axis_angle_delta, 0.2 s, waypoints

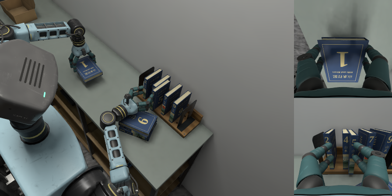R 532 81 930, 100 0 0, 0 -100 0, 50, tips 18 -33 131, 19 33 131, -19 33 131, -19 -32 131. L 449 480 887, 0 0 -100, 99 -10 0, 99, tips 19 58 132, 19 -58 132, -19 -58 133, -19 58 132. Base. Camera 34 -370 1748, 47 41 -78, 72 -69 7

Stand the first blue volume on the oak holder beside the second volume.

right position: 1.4 0.3 0.0; rotation: 0.26 0.32 0.91 0.3; gripper: 5.0; thumb: 0.0 0.0 0.0; index: 0.0 0.0 0.0; middle: 0.0 0.0 0.0; ring: 0.0 -0.1 0.0
left position: 1.1 -4.4 10.5; rotation: -0.02 0.02 -1.00 11.9; gripper: 8.5; thumb: 0.0 -3.4 0.2; index: 0.0 5.5 -0.4; middle: 0.0 5.4 -0.4; ring: 0.0 -5.5 -0.5
base: 0.0 0.0 0.0
